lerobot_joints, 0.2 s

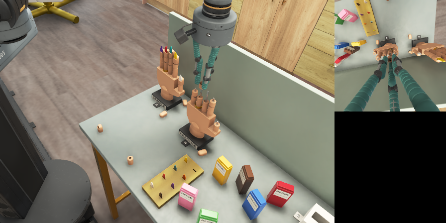R joints 13 -23 53 63 -21 76 -88, 682 47 238, 0 0 -100, -97 23 0, 16. Torso joints 876. Base. Camera 625 -529 682, -5 70 -71, 99 11 4
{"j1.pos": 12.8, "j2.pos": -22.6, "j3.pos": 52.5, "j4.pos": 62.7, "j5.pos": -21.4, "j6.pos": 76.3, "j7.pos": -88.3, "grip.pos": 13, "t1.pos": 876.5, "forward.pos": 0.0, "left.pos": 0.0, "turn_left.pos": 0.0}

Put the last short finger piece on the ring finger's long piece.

{"j1.pos": 12.8, "j2.pos": -22.7, "j3.pos": 53.1, "j4.pos": 62.8, "j5.pos": -21.1, "j6.pos": 75.4, "j7.pos": -87.9, "grip.pos": 8, "t1.pos": 876.5, "forward.pos": 0.0, "left.pos": 0.0, "turn_left.pos": 0.0}
